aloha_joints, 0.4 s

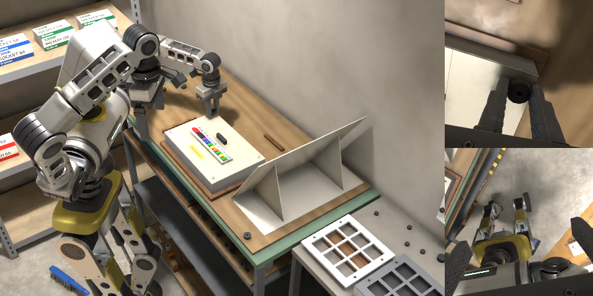R joints 168 28 -122 80 -27 115 -133, 298 -167 533, 0 0 -100, 0 -100 0, 110. L joints 91 101 -97 117 87 -85 156, 295 456 101, 0 0 -100, 65 76 0, 24. Torso joints 467. Base. Camera 664 -1083 1281, -16 74 -66, 98 19 -3
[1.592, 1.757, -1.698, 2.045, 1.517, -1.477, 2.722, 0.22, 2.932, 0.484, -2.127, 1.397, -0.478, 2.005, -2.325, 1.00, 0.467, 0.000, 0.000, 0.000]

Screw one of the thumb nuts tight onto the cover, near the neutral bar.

[1.590, 1.743, -1.698, 2.030, 1.520, -1.475, 2.720, 0.00, 2.930, 0.483, -2.127, 1.397, -0.478, 2.004, -2.326, 1.00, 0.467, 0.000, 0.000, 0.000]
